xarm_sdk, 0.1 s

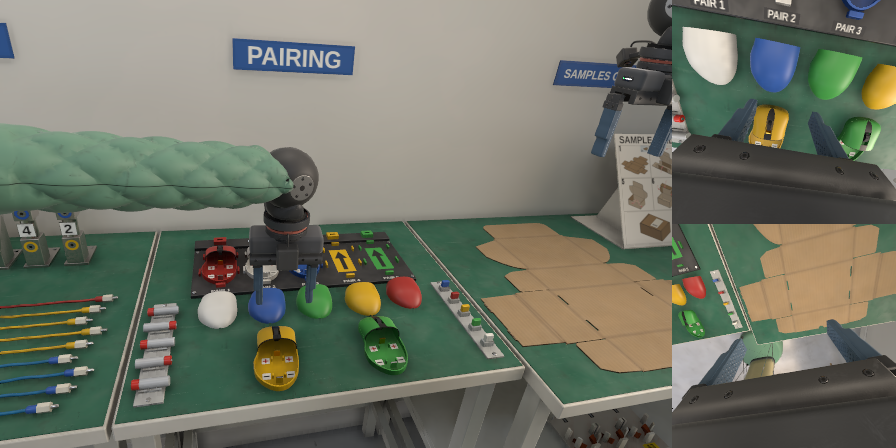R 644 -439 332, 0 0 -100, 0 -100 0, 110. L 696 114 66, 1 0 -100, -11 -99 0, 71. Base. Camera 123 217 494, 85 -27 -45, -26 -96 8
right.set_servo_cartesian([644.0, -438.8, 332.1, -179.8, 0.1, 0.0])
right.set_gripper_position(850)
left.set_servo_cartesian([696.1, 114.3, 66.2, -179.9, -0.5, -6.2])
left.set_gripper_position(547)
base.move(0.0, 0.0, 0.0)

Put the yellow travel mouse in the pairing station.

right.set_servo_cartesian([643.7, -438.5, 332.2, -179.8, 0.1, 0.0])
left.set_servo_cartesian([650.4, 130.9, 63.2, -179.9, -0.1, -6.2])
base.move(-0.1, 0.0, 0.0)
